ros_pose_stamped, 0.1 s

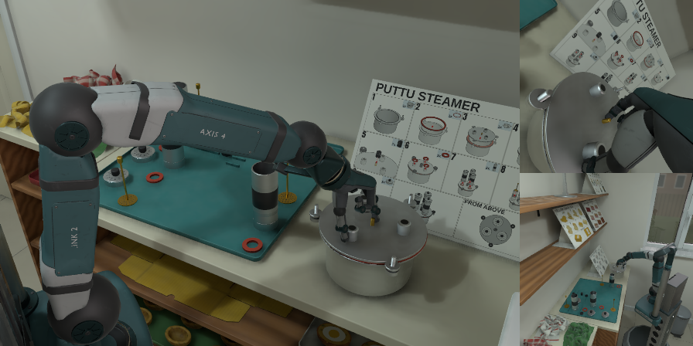R 564 -49 130, 7 -24 -97, 98 21 1, 46, tips 14 6 124, 15 89 126, 6 45 62. Base. Camera 60 -690 781, 35 75 -56, 90 -43 -2
pose: {position: {x: 0.5636, y: -0.0489, z: 0.1299}, orientation: {x: 0.623, y: 0.772, z: -0.073, w: 0.102}}
gripper: {position: 0.0458}
thumb: {thumb_x: 0.0145, thumb_y: 0.0060, thumb_z: 0.1244}
index: {index_x: 0.0155, index_y: 0.0889, index_z: 0.1256}
middle: {middle_x: 0.0064, middle_y: 0.0448, middle_z: 0.0625}
base: {forward: 0.0000, left: 0.0000, turn_left: 0.000}

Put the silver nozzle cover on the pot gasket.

pose: {position: {x: 0.5629, y: -0.0493, z: 0.1300}, orientation: {x: 0.624, y: 0.771, z: -0.073, w: 0.102}}
gripper: {position: 0.0510}
thumb: {thumb_x: 0.0143, thumb_y: 0.0016, thumb_z: 0.1244}
index: {index_x: 0.0154, index_y: 0.0927, index_z: 0.1256}
middle: {middle_x: 0.0064, middle_y: 0.0448, middle_z: 0.0624}
base: {forward: -0.0001, left: 0.0000, turn_left: 0.000}
